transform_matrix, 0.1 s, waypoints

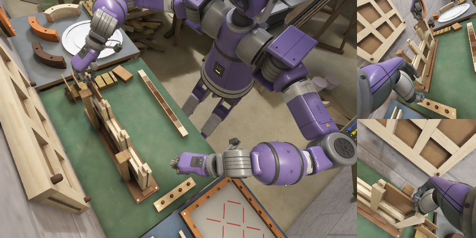R 496 -287 292, -1 1 -100, 99 -10 -1, 1, tips 15 38 125, 23 55 125, 6 54 125, -10 43 56. L 453 203 253, 0 0 -100, -51 86 0, 44, tips 15 -17 124, 24 -76 125, 6 -76 125, -10 -40 66. Base. Camera 689 253 927, -45 -26 -85, -70 70 15
right matrix: 0.103 0.995 -0.011 0.496 0.995 -0.103 0.009 -0.287 0.008 -0.012 -1.000 0.292; gripper: 0.001; thumb: 0.015 0.038 0.125; index: 0.023 0.055 0.125; middle: 0.006 0.054 0.125; ring: -0.010 0.043 0.056
left matrix: -0.863 -0.505 0.003 0.453 -0.505 0.863 -0.002 0.203 -0.002 -0.004 -1.000 0.253; gripper: 0.044; thumb: 0.015 -0.017 0.124; index: 0.024 -0.076 0.125; middle: 0.006 -0.076 0.125; ring: -0.010 -0.040 0.066
base: 0.000 0.000 0.000

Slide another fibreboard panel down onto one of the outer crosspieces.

right matrix: 0.103 0.995 -0.008 0.496 0.995 -0.103 0.009 -0.287 0.008 -0.009 -1.000 0.264; gripper: 0.000; thumb: 0.014 0.054 0.119; index: 0.022 0.047 0.122; middle: 0.005 0.044 0.120
left matrix: -0.856 -0.517 0.003 0.453 -0.517 0.856 -0.003 0.203 0.000 -0.004 -1.000 0.254; ring: -0.010 -0.040 0.065
